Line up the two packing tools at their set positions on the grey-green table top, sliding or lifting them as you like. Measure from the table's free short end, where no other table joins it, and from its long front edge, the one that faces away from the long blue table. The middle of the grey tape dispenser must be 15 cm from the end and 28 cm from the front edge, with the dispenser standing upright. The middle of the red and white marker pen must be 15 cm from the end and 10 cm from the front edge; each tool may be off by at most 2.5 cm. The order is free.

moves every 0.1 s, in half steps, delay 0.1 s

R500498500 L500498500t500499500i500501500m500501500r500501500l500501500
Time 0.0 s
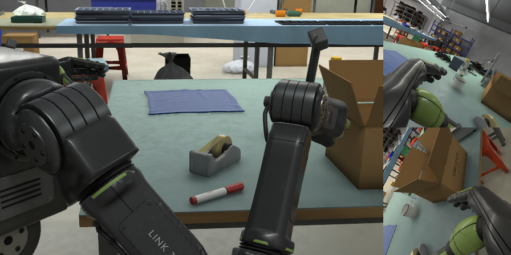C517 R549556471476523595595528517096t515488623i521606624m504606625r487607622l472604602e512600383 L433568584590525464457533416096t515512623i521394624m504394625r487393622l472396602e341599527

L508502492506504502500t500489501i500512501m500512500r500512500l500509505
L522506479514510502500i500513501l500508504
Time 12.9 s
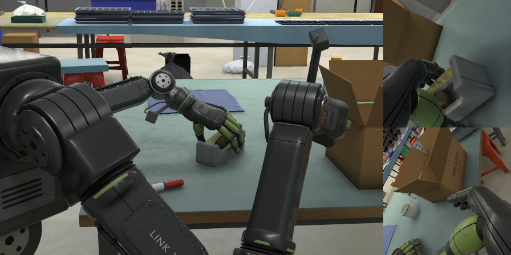C517 R550556471476523595595528517096t515488623i521606624m504606625r487607622l472604602e512600382 L520608562538589524419520555080t516501625i521406625m504406625r487405622l473404607e415581538

Lt499490500i500512500m500512500r500512500
Lt499488500i500512500m500512500r500512500l500513501
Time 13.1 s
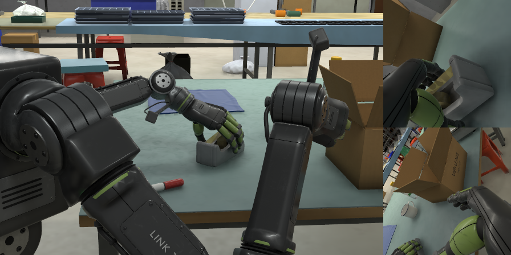C517 R550556471476523595595528517096t515488623i521606624m504606625r487607622l472604602e512600382 L520608562538589524419520555064t515494624i521415625m504415625r487415622l473413609e415581538

Lt500488500i500511500m500511500r500510500l500510500
Lt500502500i500505500m500505500r500499500l500504500
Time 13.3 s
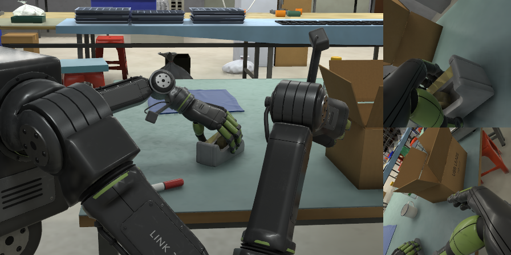C517 R550556471476523595595528517096t515488623i521606624m504606625r487607622l472604602e512600382 L520608562538589524419520555056t515491625i521421626m504419626r487417622l473420609e415581538

Lt501494500m500502500r500501500l500503500
L496498501500500500500t502474496i499510498m500505498r500503499
Lt503457490i499519496m500510497r500505499
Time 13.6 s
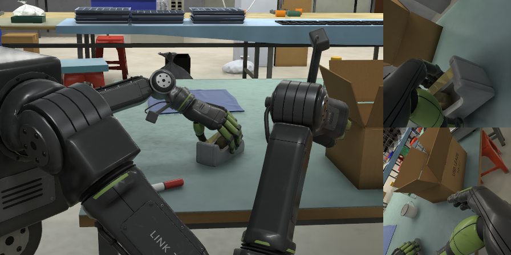C517 R550556471476523595595528517096t515488623i521606624m504606625r487607622l472604602e512600382 L520608562538589524419520555056t515492625i521421626m504420626r487417622l473421609e415581538

Lt504454487i499523495m500513497r501506499
L498496499t504454486i499526494m500516496r501507499l500503500
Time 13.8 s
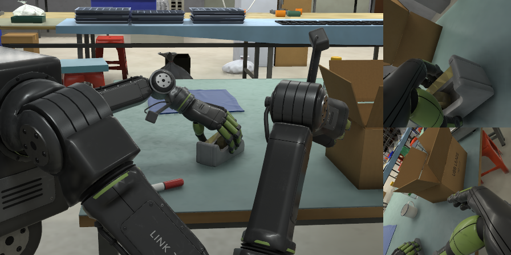C517 R550556471476523594595528517096t515488623i521606624m504606625r487607622l472604602e513600382 L520608562538589524419520555053t515488624i521421625m504419625r487417622l472422609e415581538

L498488499l500504500
L498478499
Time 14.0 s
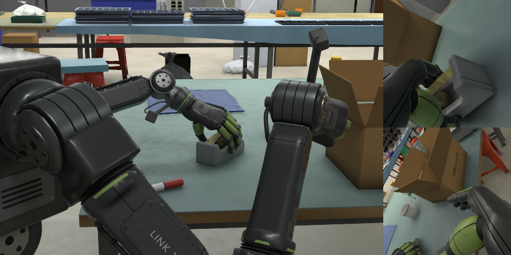C517 R550556471476523595595528517096t515488623i521606624m504606625r487607622l472604602e513600382 L520608562538590524419519555053t515489625i520422625m504420625r488418621l472423609e415581538

L498462499i500526494
L499452498
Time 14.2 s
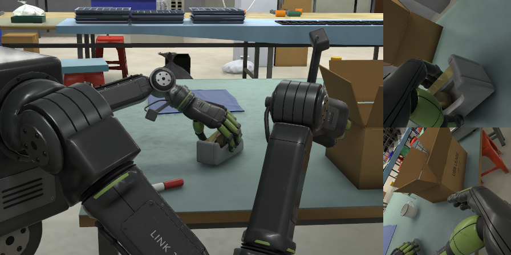C517 R550556471476523594595528517096t515488623i521606624m504606625r487607622l472604602e512600382 L520606563538590523419520555052t518489625i520422625m503421625r488419621l472425609e415580539

L497460497t499457488i500524495m501514497r500506500l501502500
Lt498460489i500522495m501513497r500505500
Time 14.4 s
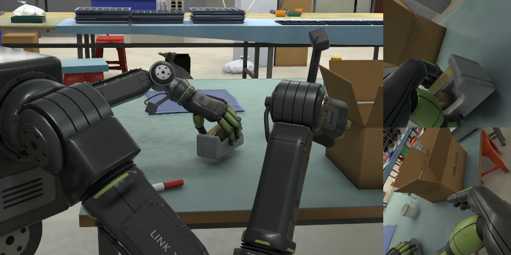C517 R550556471476523595595528517096t515488623i521606624m504606625r487607622l472604602e512600382 L520601562538589524419520555052t518489625i521422625m504421625r487419621l472425609e415578540

Lt498462490i499521495m501512497
Lt497465492i499519497m500511498l501501500
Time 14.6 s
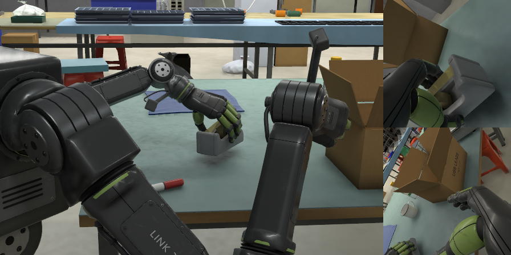C517 R550556471476523594595528517096t515488623i521606624m504606625r487607622l472604602e512600382 L520601563538589524419520555053t518489625i521422625m504421625r487419622l472426609e415578540

L494494498t496468493i499517497m500510498
L481492495i500517497
L465492490t496469494i500517497r501504499l501500500
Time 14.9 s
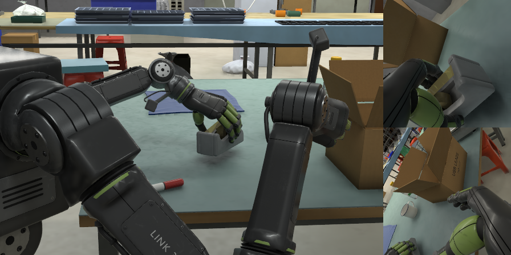C517 R550556471476523594595528517096t515488623i521606624m504606625r487607622l472604602e512600382 L519601562538589523419520555053t517489625i521422626m504421625r487419622l473426609e414579540

L447494487t496468493
L435494486t497463491i500519496m501511497
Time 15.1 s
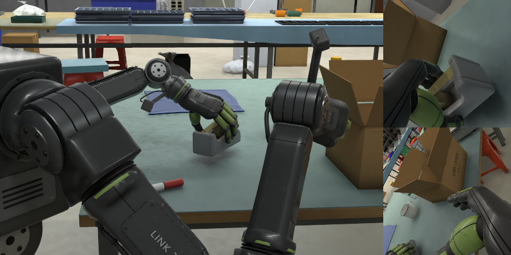C517 R550556471476523594595528517096t515488623i521606624m504606625r487607622l472604602e512600382 L515601561538589524419520555053t516490625i521422626m504421625r487419622l473425609e409582541

L422496482498502499500t498461490i500520496m501512497
L410494479t500456488i499522495m501513497r500506500
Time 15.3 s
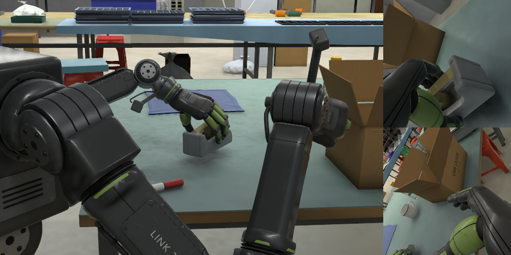C517 R550556471476523594595528517096t515488623i521606624m504606625r487607622l472604602e512600382 L508601560538589524419520555053t515490625i521422625m504421625r488418622l473425609e401586543

L403496477t500455487i499523495m500514497
L403496477
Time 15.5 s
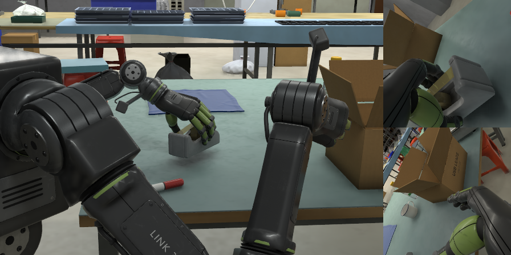C517 R550556471476523594595528517096t515488623i521606624m504606625r487607622l472604602e512600382 L498601558539589523419521556053t515489625i521422625m505421625r488418622l473425609e391589544

L410498479t500456488m500513497
L422504482t500458488i499521495
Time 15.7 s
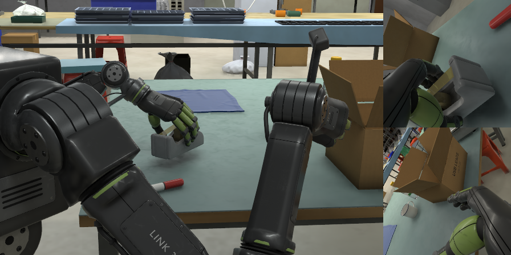C517 R550556471476523594595528517096t515488623i521606624m504606625r487607622l472604602e512600382 L488601555539589523419521555053t515490625i522423626m504421626r487419622l473425609e382591544

L445516489t499459489m500512497
L467528493t499461490i499519496r500505499
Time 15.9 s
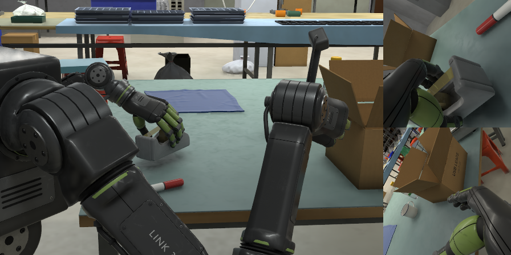C517 R550556471476523594595528517096t515488623i521606624m504606625r487607622l472604602e512600382 L480603554539589523419521555053t515490625i521423625m504421626r487419622l473425609e375593543

L485526496t499463491m500511497
L494520498t499464491i499518496
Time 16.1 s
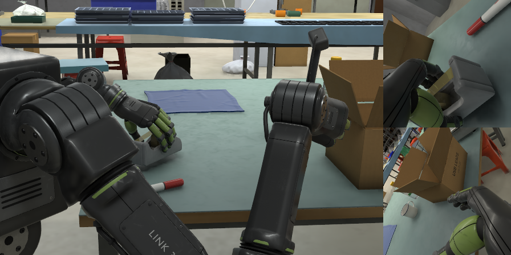C517 R550556471476523594595528517096t515488623i521606624m504606625r487607622l472604602e512600382 L477606553539589523419521555053t515490625i521423625m504421626r487419622l473425609e373594542

Lt499464492
L496500499
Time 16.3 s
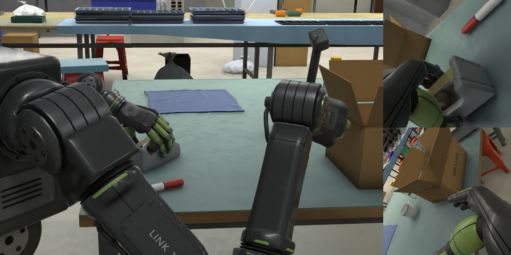C517 R550556471476523595595528517096t515488623i521606624m504606625r487607622l472604602e512600382 L477608553539589523419521555053t514490624i521423625m504421626r487418622l473425609e372594542

Lt500462491i500519496l500501500
hold
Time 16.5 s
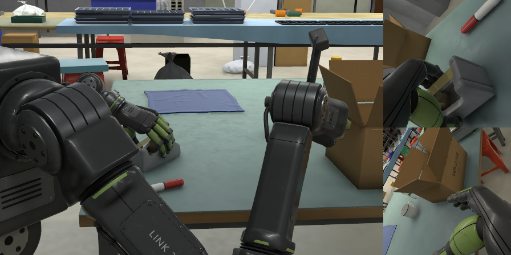C517 R550556471476523595595528517096t515488623i521606624m504606625r487607622l472604602e512600382 L477608553539589523419521555053t514490624i521423625m504421626r487418622l473425609e372594542

L498504501t500470494i500515497m500509498r501504500l500501500
Lt500490499i500505499m500503499r500501500l500501500
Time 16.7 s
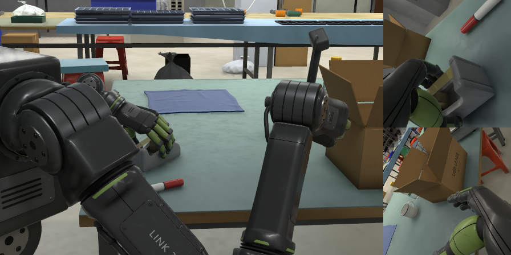C517 R550556471476523595595528517096t515488623i521606624m504606625r487607622l472604602e512600382 L477608553539589523419520555053t514490624i521422625m504420626r487418622l473424609e372594542

Lt500501500i499499500m500499500r500499500l500499500
Lt500504500i499497500m500497500r500497500l500497500
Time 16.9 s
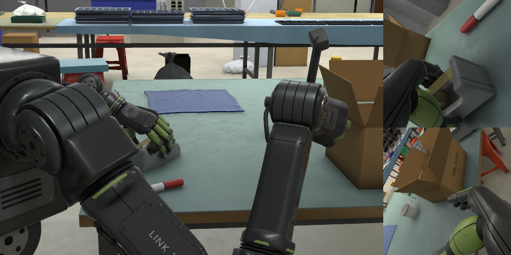C517 R550556471476523595595528517096t515488623i521606624m504606625r487607622l472604602e512600382 L477608553539589523419520555055t514491624i521421625m504419626r487417622l473424609e372594542

Lt500505500i500495500m500496500r500495500l500495500
Lt501513499i500485499m500485499r500486500l499484499
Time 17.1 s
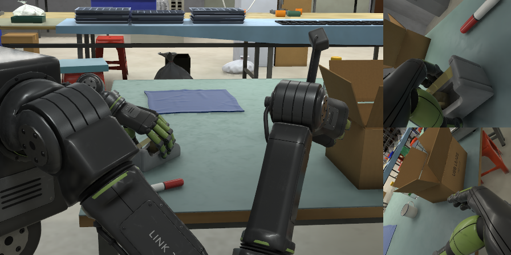C517 R550556471476523595595528517096t515488623i521606624m504606625r487607622l472604602e512600382 L477608553539589523419521555060t514493624i521419625m504417626r487415622l473422609e372594542

L498500499t501508500i500486500m500487500r500489500l499483498
Lt501504500i500492500m500493500r500496499l500486497
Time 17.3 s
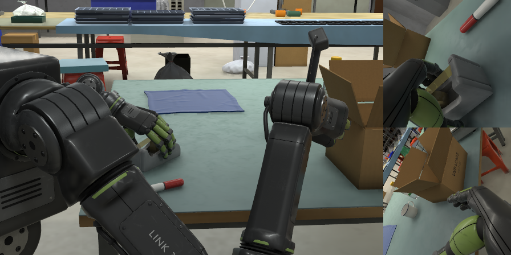C517 R550556471476523594595528517096t515488623i521606624m504606625r487607622l472604602e512600383 L477609553539589523419521555078t515501624i521408625m504407625r487405622l472409609e372595542

L498494499t500503500i500495500m500496500r500497499l501491496
L498480499l500496498
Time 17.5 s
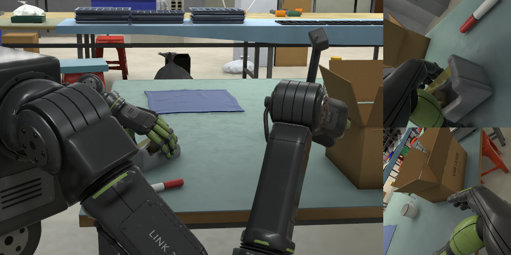C517 R550556471476523595595528517096t515488623i521606624m504606625r487607622l472604602e512600382 L477608553539589523419521555080t515501624i521406625m504405625r487406621l472404607e372594542

L498460499
L500438500
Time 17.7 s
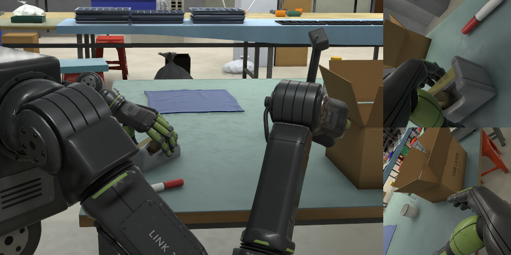C517 R550556471476523595595528517096t515488623i521606624m504606625r487607622l472604602e512600382 L477605553539589523419521555085t515504624i521403625m504403625r487403621l473404607e373593543

L498424499
L491410502
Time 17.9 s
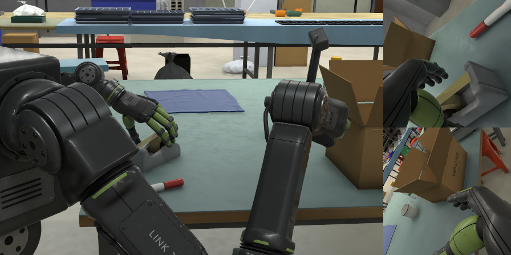C517 R550556471476523595595528517096t515488623i521606624m504606625r487607622l472604602e512600382 L477597553539589523419521555086t515504624i521403625m504403625r487402621l473405607e375590545

L481404503
L457414507
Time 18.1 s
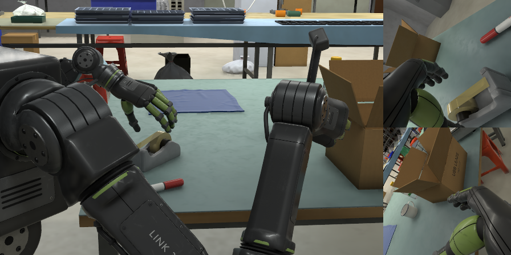C517 R550556471476523595595528517096t515488623i521606624m504606625r487607622l472604602e512600382 L476586554539589523419521555086t515504624i521403625m504403625r487402621l473405607e376585548

L433432510
L423456514
